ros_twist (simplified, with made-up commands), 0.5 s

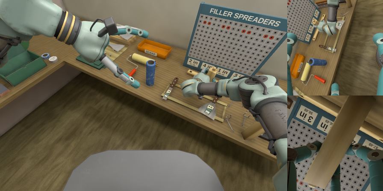R 701 -382 112, 67 -67 -31, 70 71 0, 42, tips 0 -36 147, 21 14 145, -22 14 145. L 423 39 440, 22 -71 -67, -97 -20 -10, 142, tips 0 82 147, 71 -41 147, -71 -41 147. Base. Head 0 52. Camera 103 0 689, 62 0 -79, 0 -100 0

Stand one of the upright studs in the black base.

right_twist: {linear: {x: 0.003, y: 0.000, z: 0.133}, angular: {x: -0.01, y: 0.00, z: -0.01}}
right_gripper: {position: 0.027}
right_thumb: {thumb_x: 0.000, thumb_y: 0.000, thumb_z: 0.000}
right_index: {index_x: 0.000, index_y: 0.000, index_z: 0.000}
right_middle: {middle_x: -0.003, middle_y: -0.001, middle_z: 0.000}
left_twist: {linear: {x: 0.000, y: 0.000, z: 0.000}, angular: {x: 0.00, y: 0.00, z: 0.00}}
left_gripper: {position: 0.142}
left_thumb: {thumb_x: 0.000, thumb_y: 0.000, thumb_z: 0.000}
left_index: {index_x: 0.000, index_y: 0.000, index_z: 0.000}
left_middle: {middle_x: 0.000, middle_y: 0.000, middle_z: 0.000}
cmd_vel: {linear: {x: 0.000, y: 0.000}, angular: {z: 0.000}}
head: {pan: 0.00, tilt: 0.00}
